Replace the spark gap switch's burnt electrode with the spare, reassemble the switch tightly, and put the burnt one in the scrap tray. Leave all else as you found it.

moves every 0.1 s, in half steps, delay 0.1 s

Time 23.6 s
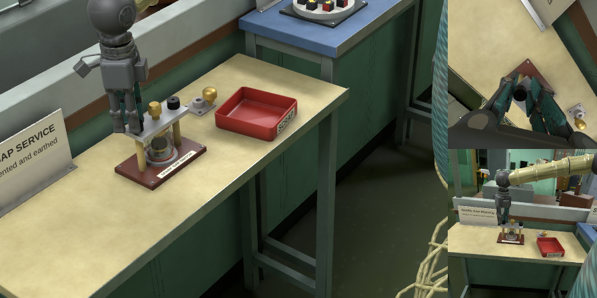C535 R447700550500600500489500599024e530610631

R505500487500396500500
R508500488500396500500
R511498489500396500500
R511498491501396502500
R513496495501396502500
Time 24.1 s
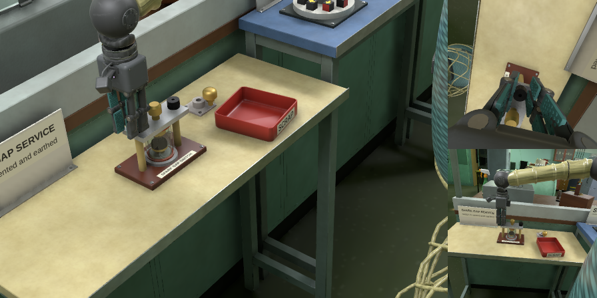C535 R449700547500600500410500544024e530615633

R514494496501396502500
R514492498501396502500
R513492501501396502500
R512492504501398502500e509512516
R511492506501400502500e509512516
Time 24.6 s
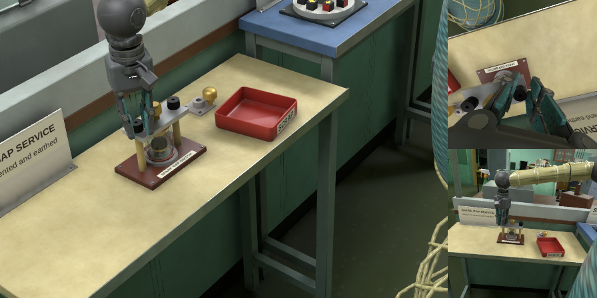C535 R452700547501600500414500449024e531618636

R510492509501400502500e508510514
R508492510501402502500
R506492508501414502500
R504492505501452502500
hold
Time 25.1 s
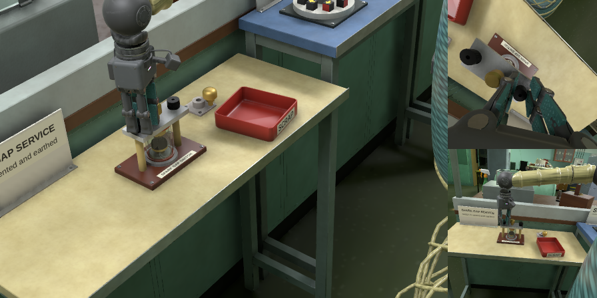C535 R454699550500600500483500401024e533621638

R502492499501498502500
hold
hold
R500496494500544500510
R497500488500586500506
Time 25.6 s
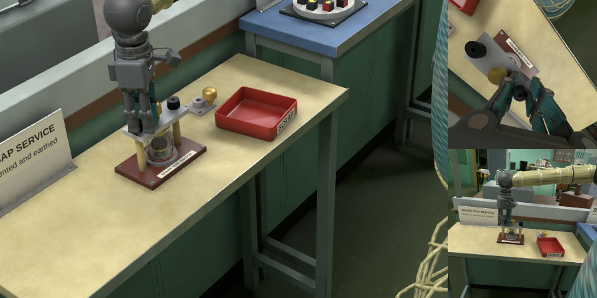C535 R454699550500600500486500401024e533621638

R495502487501600502500
R492504490500600500500
R491502493498600501500e494496490
R489500494498604501500e494498490
R490498496500604500500e493494488
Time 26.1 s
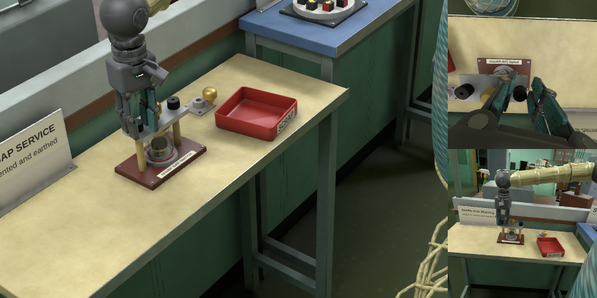C535 R452700547500600500409500458031e531618635

R488498496500604500500
R487500499500604500500
R487500505498604501500
R490500508498604501500
R491498510500604500500
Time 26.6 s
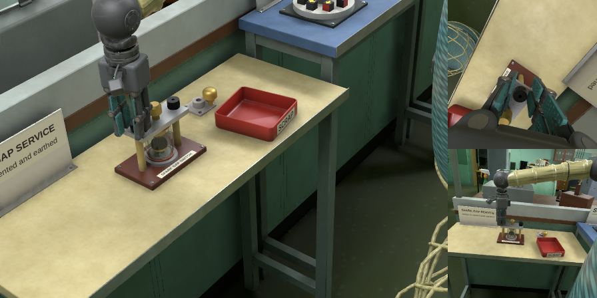C535 R449700547500600500411500545031e530615632

R491498510500604500500
R494500511500604500500
R496500512498604501500
R501498513498602501500e507486506
R503498512499602498500e506486504
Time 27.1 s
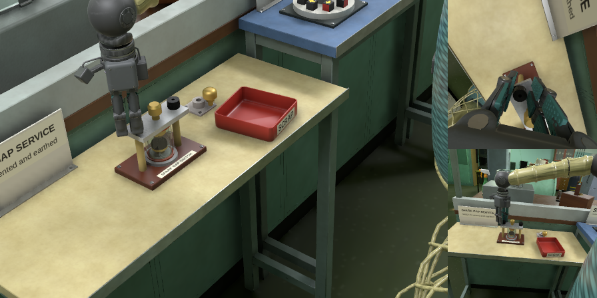C535 R447700550499600500500500600031e530610632

R505498511499602498500e505482502
R505500511500600500500e508478503
R508500510500600500500e507478501
R510498509500598500470
R504498505500546500500
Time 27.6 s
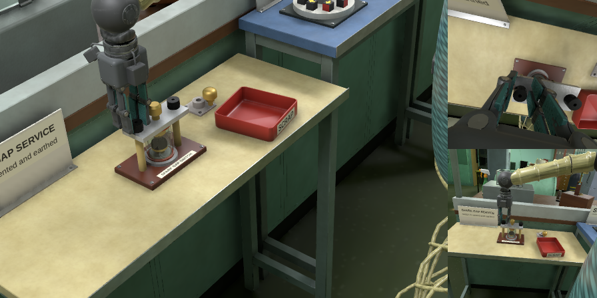C535 R448700554500600500582500557030e532604632

R498500496500466500500
R492500492500416500500
R493500488500400500500
R495500487500396500500
R498500486500396500500
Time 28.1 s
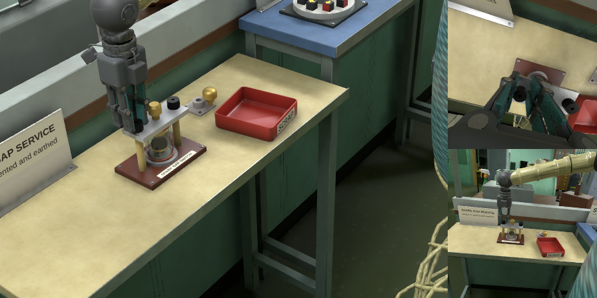C535 R447700552500600500547500588024e531608632

R500500485501396502500
R503500486501394502500
R505500485502394499500
R508500488502394499500e496522502
R511500489502394499500e497524503
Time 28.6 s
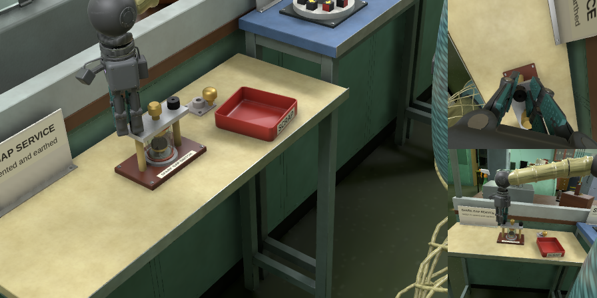C535 R447700549500600500461500592024e530612631

R513498490502394499500
R514498492501396502500
R516496496501396502500
R514494498503394501500
R513492501503396501500
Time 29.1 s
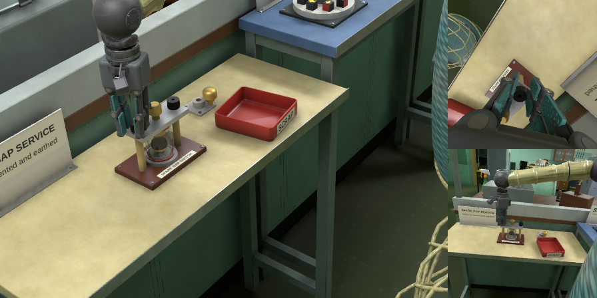C535 R450699546500600499401500517024e530616633

R514492503503396501500
R511490506503396501500
R510492509501398502500e508510514
R508492510501402502500e508510514
R506492510501402502500e507506512
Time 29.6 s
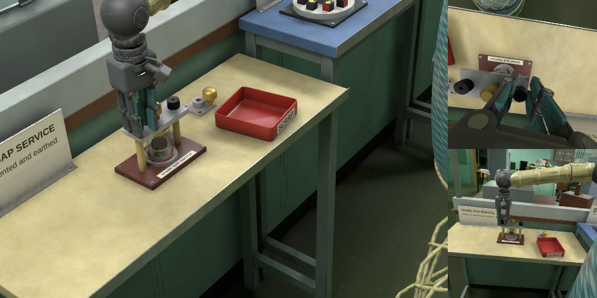C535 R453699548501600499440500420024e532620637

R504492509501414502500e506504510
R502492506501450502500e506504508
hold
hold
R498496494501542502510
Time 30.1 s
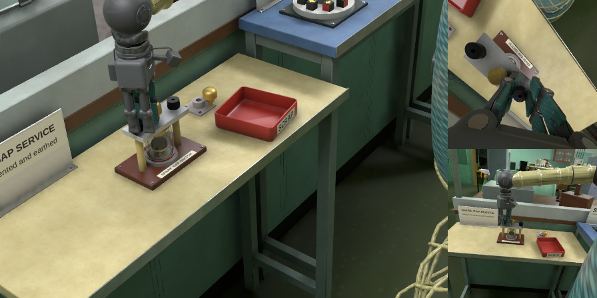C535 R454699550501600500486500401024e533621638

R495500489501586502506
R495504487501598502500
R494504490498598501500
R491500493498600501500
R489500494500604500500e493496488
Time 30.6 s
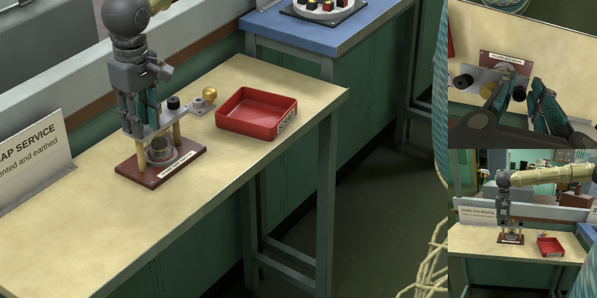C535 R452699547500600500419500441030e531618635

R489500494500604500500
R488502496498604501500
R487500501498604501500
R487498505500604500500
R490498506500604500500
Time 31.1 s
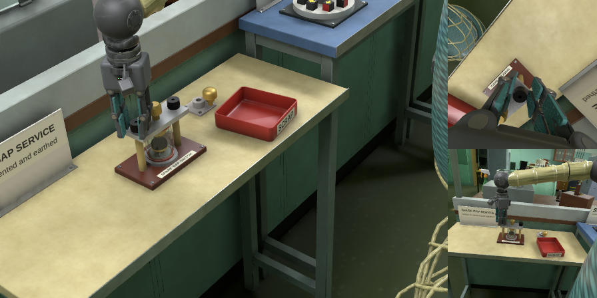C535 R449700546500600500404500527030e530616633

R490500508498604501500
R492500512498604501500e503492503
R495498513499604498500
R496498512499604498500
R500498511500604500500
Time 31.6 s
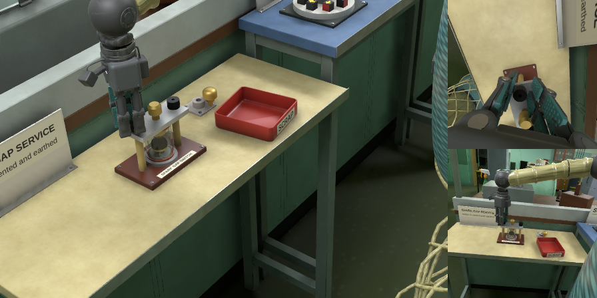C535 R447700550500600500480500598030e530611632

R503500512500604500500
R505500513500602500500
R505498513500600500500
R508500510500598500500e506484504
R509500507500598500470
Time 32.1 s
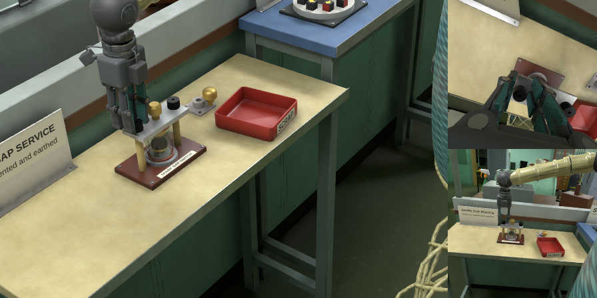C535 R448700553500600500570500571030e532606632

R506500504500546500500
R497498497500464500500
R492498492500416500500
R493498488500400500500
R495498487500398500500
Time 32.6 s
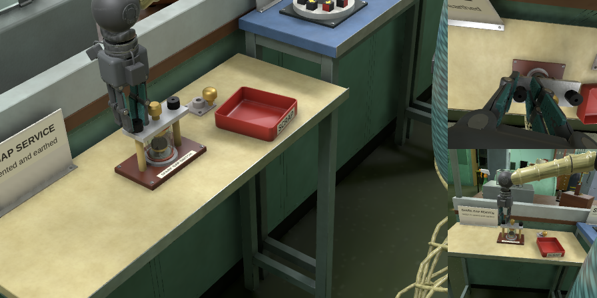C535 R447700553500600500564500577024e531607632

R498498486500396500500
R500498485500394500500
R503498486500394500500
R506498484501394502500e496522502
R510498487501394502500e497524503
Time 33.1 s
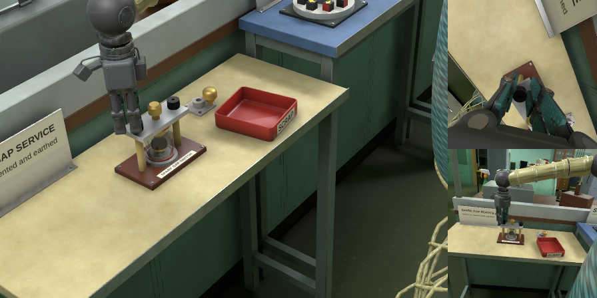C535 R446700550500600500480500598024e530611632

R511498489502394499500
R513498490502394499500
R514496492503394501500
R516494496501394502500
R514494498500396500500
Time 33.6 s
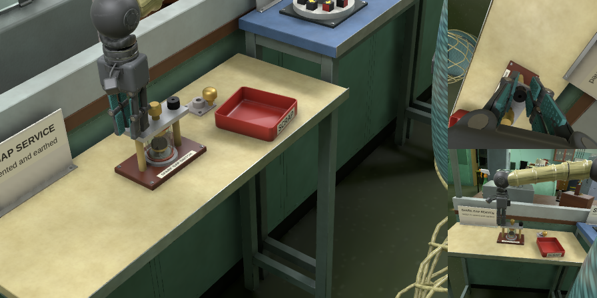C535 R449699546500600500404500526024e530616633

R514492503503396501500
R515490505503394501500
R511490506503396501500e508510514
R510490509501398502500e509512516
R508490510501400502500e507506512
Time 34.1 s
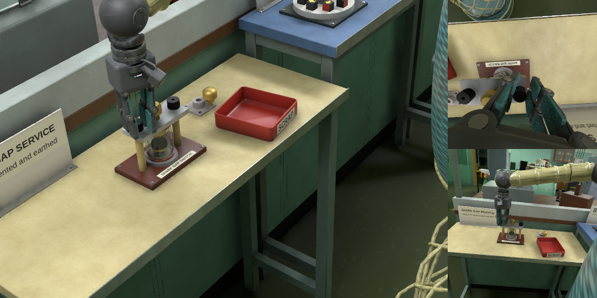C535 R453699547500600500419500441024e531619636

R505490511503402501500e506506510
R504490509501414502500e506504510
R500490506501450502500
hold
hold
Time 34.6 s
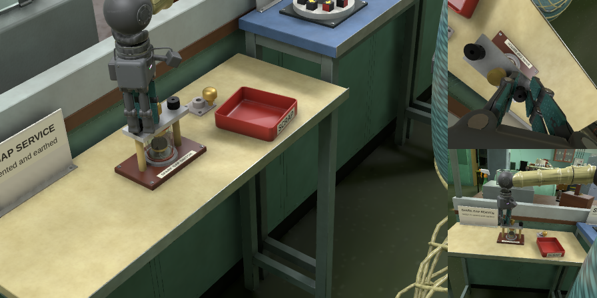C535 R454699550501600499485500401024e533621639

R498496494501544502510
R495500489501586502506
R493500488501600502500
R493502488500600500500
R490500491500602500500e493496488
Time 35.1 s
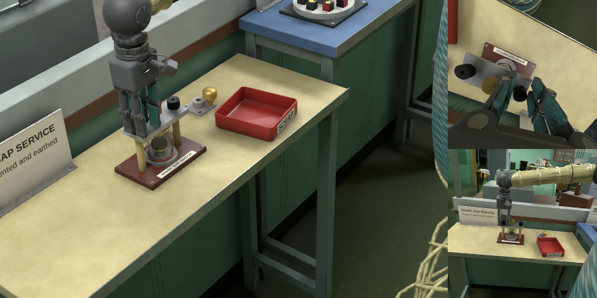C535 R453699548500600500432500427030e531619636

R489500494500602500500
R490500496498604501500
R488500498498604501500
R487500501500604500500
R486498504500604500500
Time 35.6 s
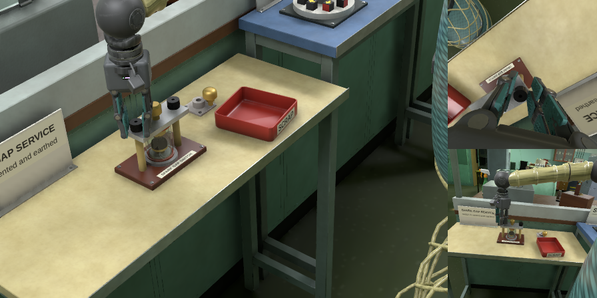C535 R450700547500600500401500517030e530616633

R490498506500604500500e498494496
R490500508498604501500e499496498
R491500510498604501500
R494498511498604501500
R498498512500604500500
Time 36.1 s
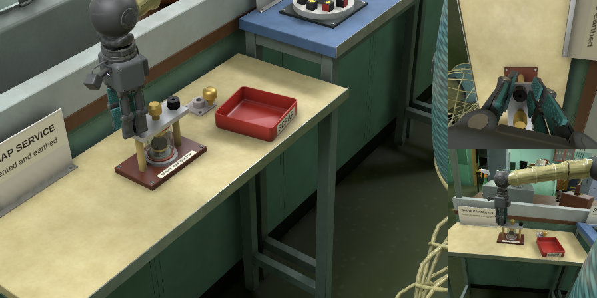C535 R447699549500600500461500592030e530613632

R502500514499604498500
R501500513498604501500
R504500514500602500500
R506498510499600498500
R508498510500600500500e506484504
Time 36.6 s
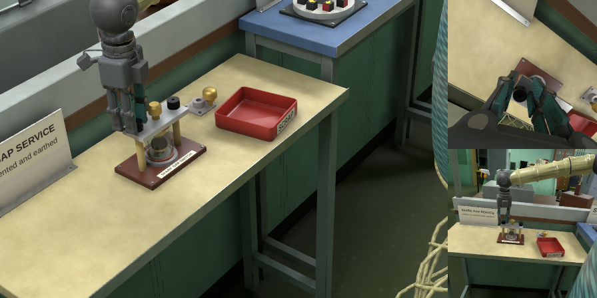C535 R447699553500600500556500583030e531607632

R510500509500598500470
R506500504500546500500
R497498497500464500500
R494498490500414500500
R493498488500400500500
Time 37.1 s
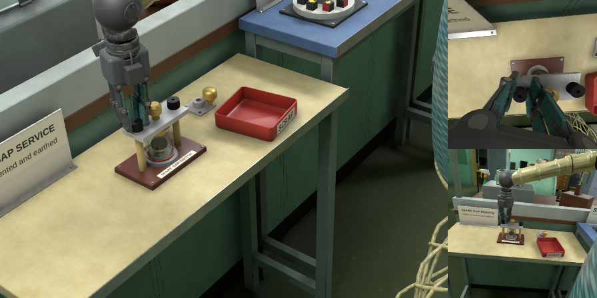C535 R448699554500600500577500564025e532607633

R496498486500398500500
R498498486500396500500
R500498485502394499500
R505498485502394499500
R506498484502392499500
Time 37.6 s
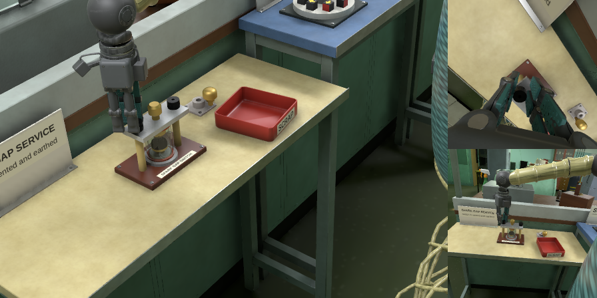C535 R446699550500600500491500600024e530612632

R510498487503392501500e496524502
R512498488503394501500e500520504
R513498490502394499500
R515496494502394499500
R516494496503394501500
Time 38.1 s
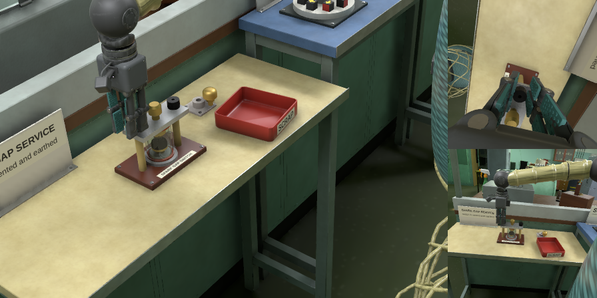C535 R448699547500600499411500545024e530616633

R515494500503394501500
R516492502503394501500
R515490505503394501500
R512490508503396501500e508510514
R510490509501398502500
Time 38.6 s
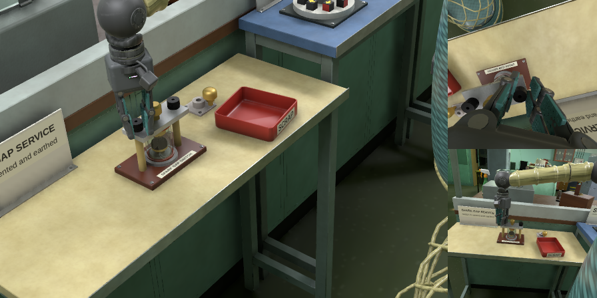C535 R452699547500600499414500449024e531619636

R508490510501398502500
R505490513502398504500
R503490512502412504500
R500490506501450502500
hold
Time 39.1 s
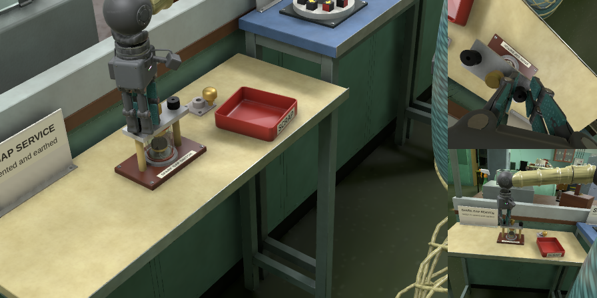C535 R454699550501600500483500401024e533621638

hold
R498494494501542502510
R495498489501586502506e494496492
R493502488501600502500
R491506489500598500500
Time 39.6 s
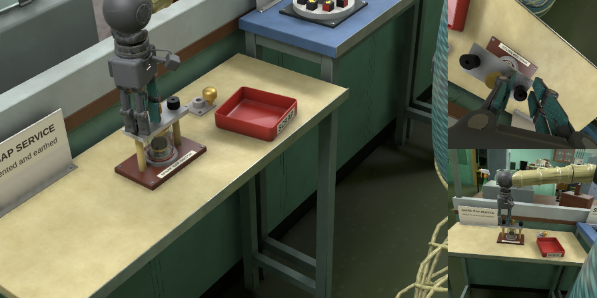C535 R454699548500600500447500415031e532620637

R490502491500600500500
R489498494500602500500
R490498496498604501500e494496490
R488500498498604501500
R487500501500604500500
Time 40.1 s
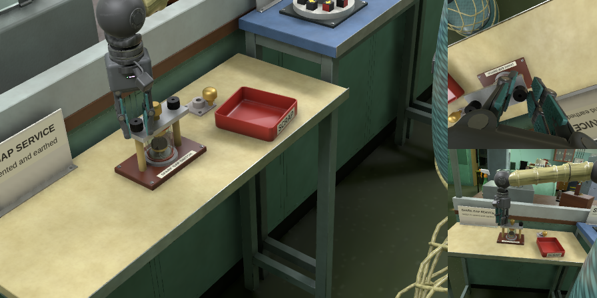C535 R451699546500600500400500497031e530618634

R488498503500604500500
R489498505498604501500
R491500510498604501500
R492500512500604500500e503492501
R494498511500604500500
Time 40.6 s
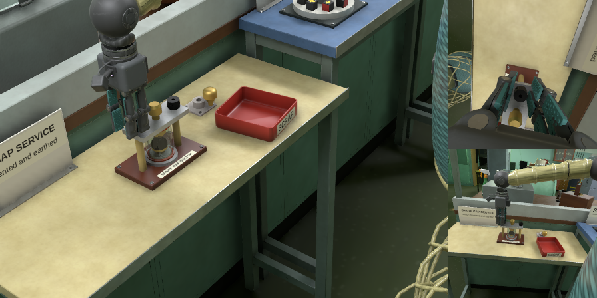C535 R447699548500600500444500583031e530614632

R496500512500604500500
R499500513500604500500
R504498514498602501500
R505498511498600501500
R506500510499600498500
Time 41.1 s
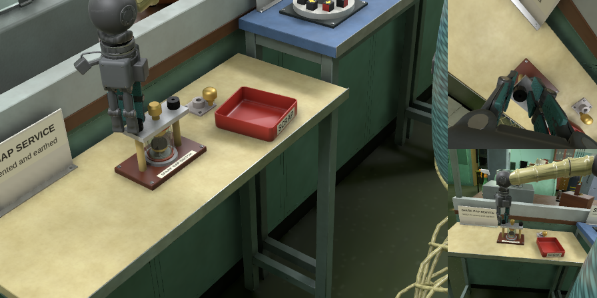C535 R447699552499600500538500592031e531609633

R508498510499600498500
R510500509500600500470e505482502
R506500504500546500500
R497500497500464500500
R492500492500414500500
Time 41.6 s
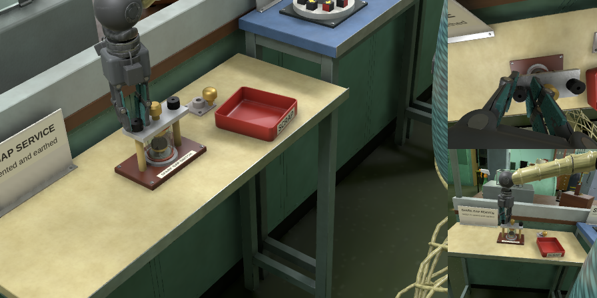C535 R448699554500600500586500550025e532606633

R494500490500400500500
R495500487502398499500
R496500486503396501500
R498500486501396502500
R503500486500396500500
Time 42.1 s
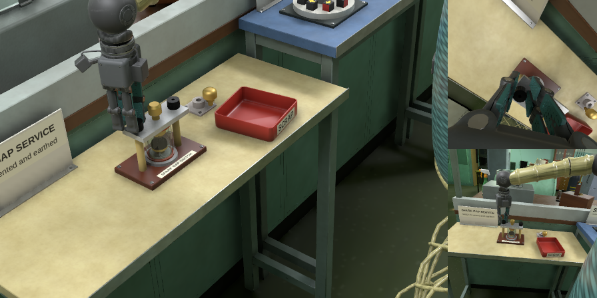C535 R447699551500600500509500600024e530611632

R505500487500396500500e496524502
R507500486502396499500e496526502
R509500490502396499500e499516503
R511498491500396500500e499512503
R512496493500396500500
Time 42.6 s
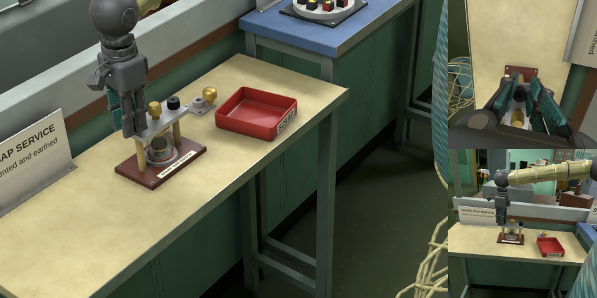C535 R448699547499600500421499562024e530616633

R514496496502396499500
R514496498502396499500
R513496501502396499500
R512494504500396500500
R512496504500396500500e509514516
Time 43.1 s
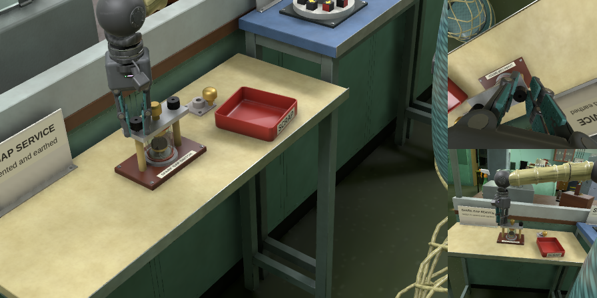C535 R452698547500600500406500467024e531618635

R511500506500400500500e505516511
R508502510502402499500e507510512
R505500511502400499500e507512512
R504498509500412500500e506506510
R502500506500452500500e505500507
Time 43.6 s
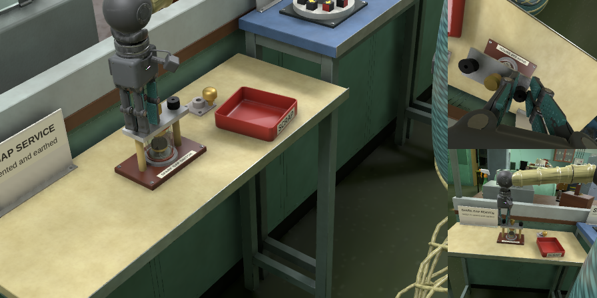C535 R454698549500600500465500406024e533621638

hold
hold
R499498498
hold
hold
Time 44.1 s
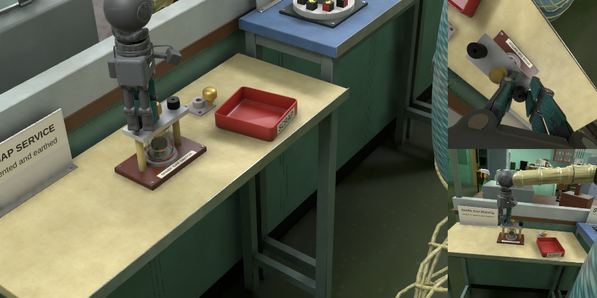C535 R454698550500600500485500401024e533621639

R502494499
R502486499
R502470499500502500500
R501456497500506500500
R507462491500526500500
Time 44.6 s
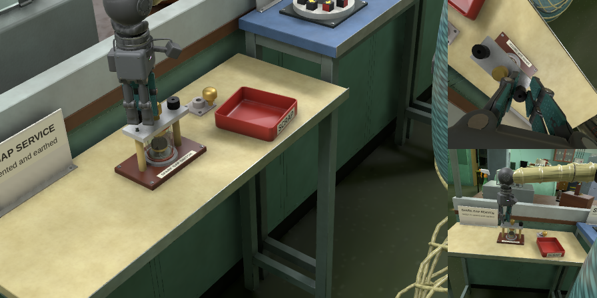C535 R454692550500600500483500401024e534617639

R515480485500550500500
R521494478500568500500e499456487
R524504475499582498500e501450487
R527516471499588498500e497446477
R527536471500592500500e497410456
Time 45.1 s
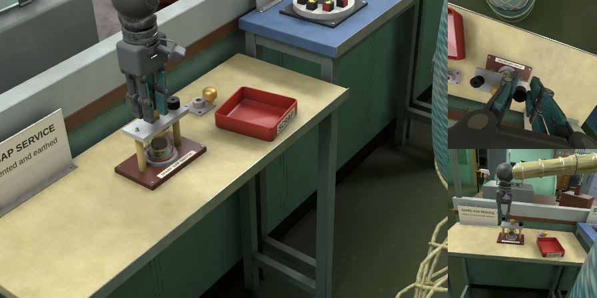C535 R460691544500600500425500433024e533606635

R525550472498594501500e494380427
R527558471498594501500e492382408
R526562474498592501500e486428419
R525568477500592500500e482472440
R525570477499592498500e480490446
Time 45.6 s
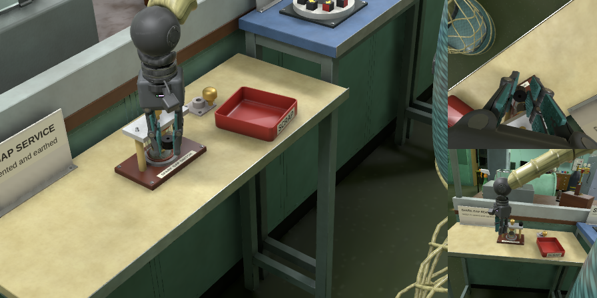C535 R468708537500600500401500517024e530583615

R523570477498580501500
R519570479498562501500
R512562486500540500500
R505548496500518500500
R502528499500506500500
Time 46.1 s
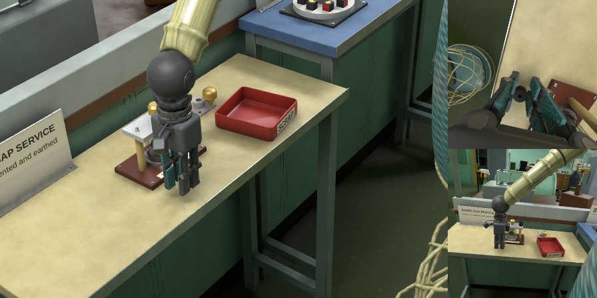C535 R472726533500600500422500562024e525587604

R501512497
R501504497
R500502500
hold
hold
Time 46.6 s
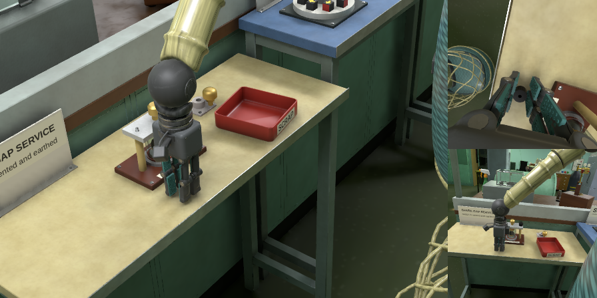C535 R472728533500600500422500563024e524588604

R500502500
R500504500
hold
hold
R500504500500500500512
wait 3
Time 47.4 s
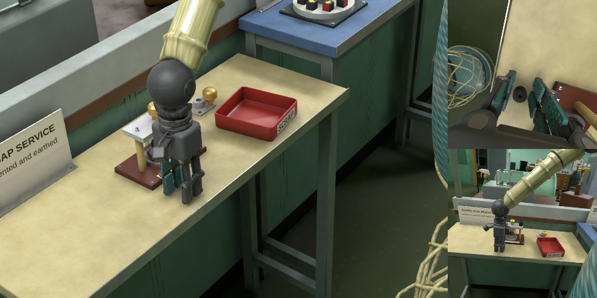C535 R472728533501600500422500563036e524588604

hold
hold
hold
R502496499
R502488499
R500472500
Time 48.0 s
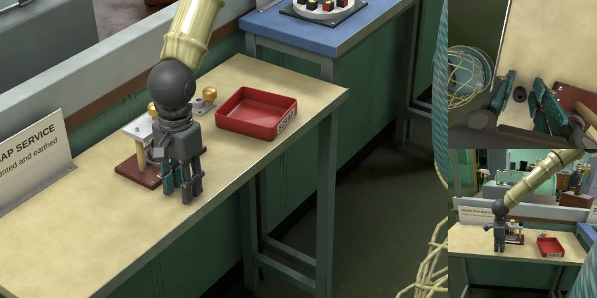C535 R472727533500600500422500563036e524587604

R500456500
R500442500e518462508
R500434504
R499430513
R500430526500500500500
